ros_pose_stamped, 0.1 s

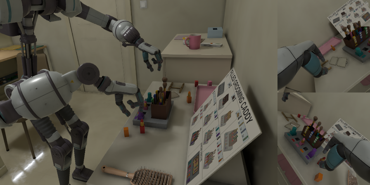R 597 -144 103, 20 8 -98, 89 40 21, 20, tips 21 30 153, 23 86 155, 9 55 93. L 592 267 153, 22 -4 -97, -96 17 -22, 14, tips 21 -34 153, 23 -82 154, 9 -54 92. Base. Camera 864 -794 528, -31 84 -44, 95 31 -7
right_pose: {position: {x: 0.5971, y: -0.1440, z: 0.1035}, orientation: {x: 0.542, y: 0.833, z: 0.088, w: 0.062}}
right_gripper: {position: 0.0203}
right_thumb: {thumb_x: 0.0210, thumb_y: 0.0296, thumb_z: 0.1530}
right_index: {index_x: 0.0226, index_y: 0.0859, index_z: 0.1550}
right_middle: {middle_x: 0.0087, middle_y: 0.0548, middle_z: 0.0930}
left_pose: {position: {x: 0.5921, y: 0.2666, z: 0.1533}, orientation: {x: -0.637, y: 0.763, z: -0.085, w: 0.072}}
left_gripper: {position: 0.0138}
left_thumb: {thumb_x: 0.0208, thumb_y: -0.0341, thumb_z: 0.1527}
left_index: {index_x: 0.0232, index_y: -0.0824, index_z: 0.1545}
left_middle: {middle_x: 0.0090, middle_y: -0.0541, middle_z: 0.0923}
base: {forward: 0.0000, left: 0.0000, turn_left: 0.000}

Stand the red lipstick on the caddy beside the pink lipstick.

right_pose: {position: {x: 0.6179, y: -0.1528, z: 0.0936}, orientation: {x: 0.584, y: 0.803, z: 0.091, w: 0.074}}
right_gripper: {position: 0.0205}
right_thumb: {thumb_x: 0.0211, thumb_y: 0.0294, thumb_z: 0.1531}
right_index: {index_x: 0.0221, index_y: 0.0859, index_z: 0.1549}
right_middle: {middle_x: 0.0085, middle_y: 0.0546, middle_z: 0.0923}
left_pose: {position: {x: 0.5922, y: 0.2666, z: 0.1533}, orientation: {x: -0.637, y: 0.763, z: -0.085, w: 0.073}}
left_gripper: {position: 0.0136}
left_thumb: {thumb_x: 0.0209, thumb_y: -0.0342, thumb_z: 0.1525}
left_index: {index_x: 0.0231, index_y: -0.0822, index_z: 0.1545}
left_middle: {middle_x: 0.0090, middle_y: -0.0542, middle_z: 0.0925}
base: {forward: 0.0001, left: 0.0002, turn_left: 0.000}
